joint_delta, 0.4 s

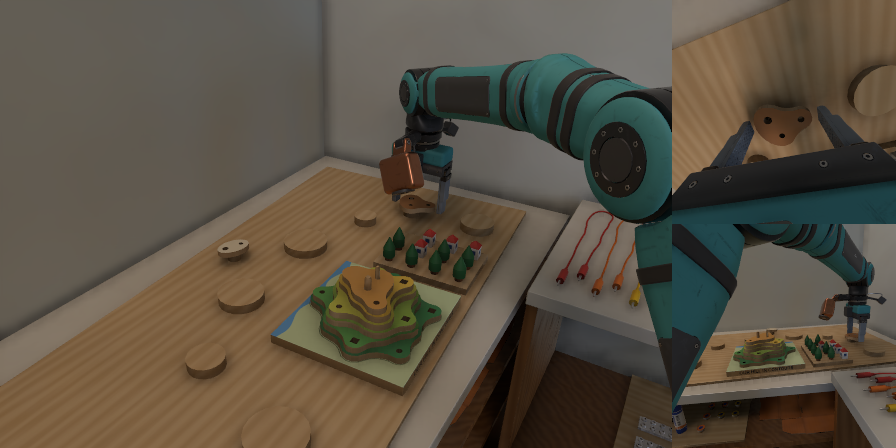R joints 19 33 71 0 76 -130, 923 -291 -2, 0 0 -100, -93 -37 0, 89. Camera 184 407 503, 73 -49 -49, -56 -83 -1

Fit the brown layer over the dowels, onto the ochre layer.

R500501500500501496474
